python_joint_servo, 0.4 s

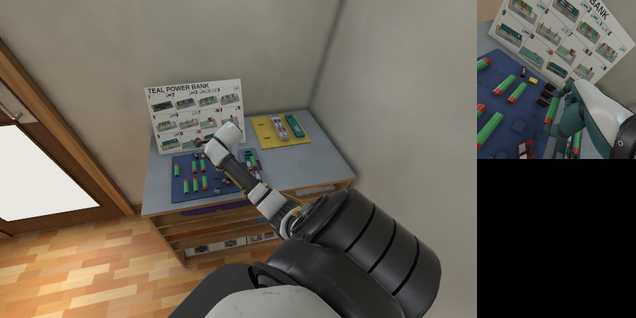R joints 12 24 95 3 -76 35, 493 -423 907, 0 0 -100, 83 -56 0, 40, tips 15 9 124, 16 84 125, 6 44 64, -10 41 57, -22 41 52. Torso joints 422. Base. Head -46 48. Camera 49 -61 1523, 46 -48 -75, -71 -70 0
arm.servo_j([0.211, 0.414, 1.655, 0.048, -1.322, 0.617])
arm.gripper.move(0.040)
arm.move_thumb(0.015, 0.009, 0.124)
arm.move_index(0.016, 0.084, 0.125)
arm.move_middle(0.006, 0.044, 0.064)
arm.move_ring(-0.010, 0.041, 0.057)
arm.move_little(-0.022, 0.041, 0.052)
torso.move(0.422)
base.move(0.000, 0.000, 0.000)
head.move(-0.795, 0.837)

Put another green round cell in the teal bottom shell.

arm.servo_j([-0.070, 0.764, 1.742, 0.315, -1.141, 0.795])
arm.gripper.move(0.025)
arm.move_thumb(0.016, 0.025, 0.123)
arm.move_index(0.016, 0.069, 0.124)
arm.move_middle(0.006, 0.045, 0.063)
arm.move_ring(-0.010, 0.042, 0.056)
arm.move_little(-0.022, 0.042, 0.051)
